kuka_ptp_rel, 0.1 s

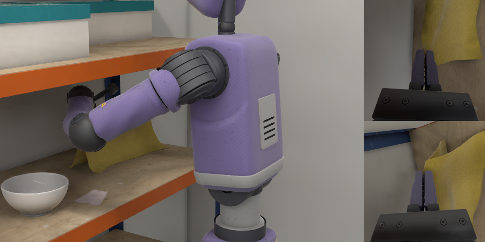R joints 38 36 -13 99 14 -86 113, 485 -311 941, 64 -32 -70, -72 6 -69, 1. L joints 60 26 -57 89 -122 44 -63, 492 -27 940, 53 -66 -52, -67 5 -74, 2. Torso joints 341. Camera -551 1138 1289, 52 -83 -22, -85 -53 0

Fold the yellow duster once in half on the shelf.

R: PTP_REL {A1 -1.92, A2 0.63, A3 0.74, A4 3.02, A5 -1.62, A6 1.12, A7 1.92}
R: GRIP(3.2)
L: PTP_REL {A1 -0.83, A2 0.87, A3 0.38, A4 2.36, A5 -2.55, A6 -1.53, A7 0.12}
L: GRIP(3.8)
